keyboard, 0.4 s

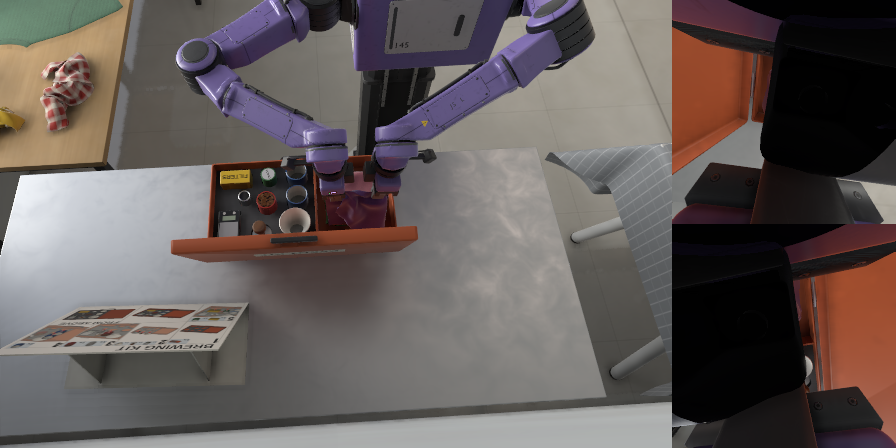R -9 925 479, 8 100 3, 6 2 -100, 3. L 88 924 485, -9 100 2, -5 -2 100, 2. Base. Camera 1111, -1 92 40, 100 1 0

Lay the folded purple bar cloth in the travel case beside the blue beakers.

R> a1 f21 w25 x2 L> a2 f21 w25 x2
